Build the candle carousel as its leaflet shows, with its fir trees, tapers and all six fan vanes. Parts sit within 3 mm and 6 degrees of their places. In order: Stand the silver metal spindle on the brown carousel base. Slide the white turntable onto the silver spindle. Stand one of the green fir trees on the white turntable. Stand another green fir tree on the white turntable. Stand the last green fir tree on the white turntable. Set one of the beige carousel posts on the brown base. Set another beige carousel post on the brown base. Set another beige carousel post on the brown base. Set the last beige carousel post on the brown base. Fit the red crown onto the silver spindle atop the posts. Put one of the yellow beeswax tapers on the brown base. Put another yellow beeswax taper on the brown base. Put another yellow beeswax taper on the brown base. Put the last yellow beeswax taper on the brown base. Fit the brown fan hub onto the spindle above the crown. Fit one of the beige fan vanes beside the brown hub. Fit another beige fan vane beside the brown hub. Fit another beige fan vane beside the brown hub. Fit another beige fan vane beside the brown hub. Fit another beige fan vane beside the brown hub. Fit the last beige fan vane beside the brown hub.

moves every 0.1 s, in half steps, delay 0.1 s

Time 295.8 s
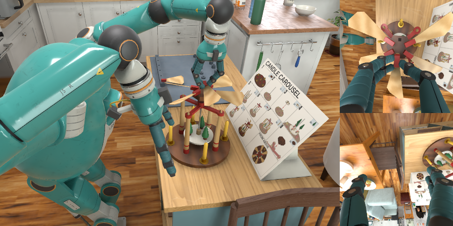C536 R498594354533594503492500600126t500425646i512574647m488574647e422568313 L529604435494600508599505515008t500513646i512488646m488489647e491562490

L500504500
hold
hold
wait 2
L501502501
L501504501
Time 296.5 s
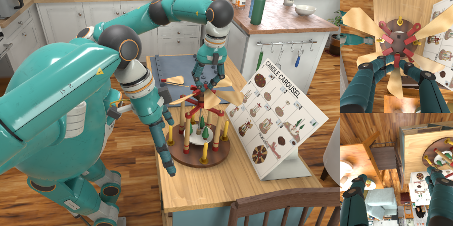C536 R498594354533594503492500600126t500425646i512574647m488574647e422568313 L529604435494600507599505515008t500513646i512488646m488489647e491562491

L501506499499498501500
L501508499500496503500
L501510499500496503500
L503510500500498503500
L501510501499498501500
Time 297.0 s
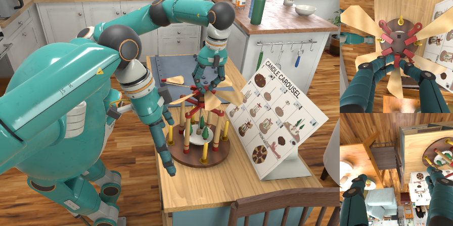C536 R498594354533594503492500600126t500425646i512574647m488574647e422568313 L529606435492599507598506517008t500513646i512488646m488489647e492564490

L500510500
L500510500
L500512500
L499512501
L499510501497498500500
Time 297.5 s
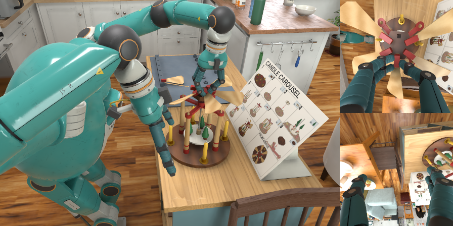C536 R498594354533594503492500600126t500425646i512574647m488574647e422568313 L529609435492599506598507517008t500513646i512488646m488489647e492565492

L500508503497496500500
L500506503499496499500
L500504503
L500502500499498499500
hold
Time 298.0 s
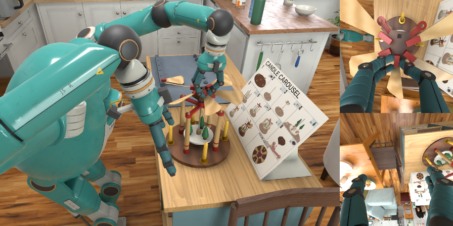C536 R498594354533594503492500600126t500425646i512574647m488574647e422568313 L529611435493600504598506520008t500513646i512488646m488489647e493565494

hold
Lt500496499i500503499m500505498
Lt500498499i500502499m500503499
Lt500499500i500501500m500501500
Lt500501500i500498500m500498500
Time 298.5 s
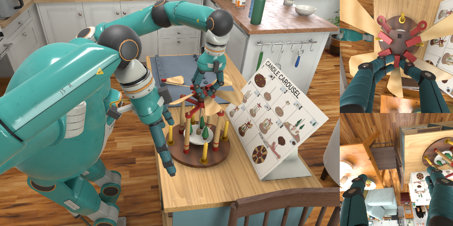C536 R498594354533594503492500600126t500425646i512574647m488574647e422568313 L529611435493600504598506520009t500514646i512488646m488488647e493565494

Lt500502500i500497500m500497500
hold
hold
hold
hold
hold
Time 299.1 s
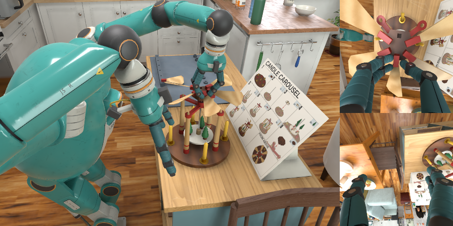C536 R498594354533594503492500600126t500425646i512574647m488574647e422568313 L529611435493600504598506520014t500516646i512486646m488485647e493565494

hold
L500494500
L500486503
L497476511500496500500m500499500
L492468527500490500500t500503499i500497500m500496499
L485466552501480499500t500505499i500495500m500494499
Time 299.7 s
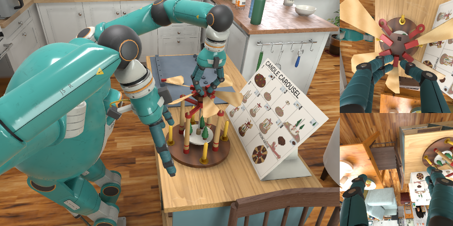C536 R498594354533594503492500600126t500425646i512574647m488574647e422568313 L528605439493600504597506525017t500518646i512484646m488484647e492563497

L480472576503470500500i500495500e486470579
L476488598503464500500m500497500
L472506611501462501500
L467522615501462501500
L467532615503464500500
